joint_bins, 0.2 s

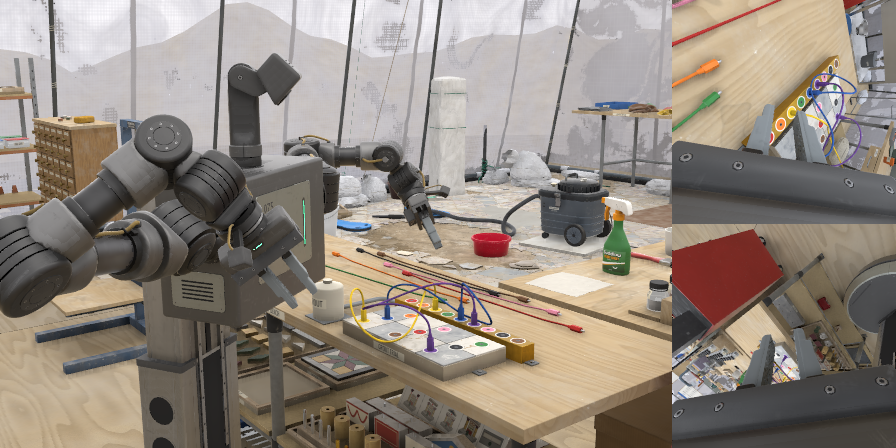R joints 146 85 -96 138 -79 36 33, 358 -362 323, 37 47 -80, -70 -42 -57, 24. L joints 84 127 -84 114 -55 36 -70, 249 588 175, 58 -42 -70, 14 -79 60, 24. Torso joints 733. Base. Camera 882 -1325 659, -42 88 -21, 90 43 -2

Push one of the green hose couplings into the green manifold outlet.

128 128 128 128 128 128 128 56 132 135 112 119 140 132 78 56 128 128 128 128
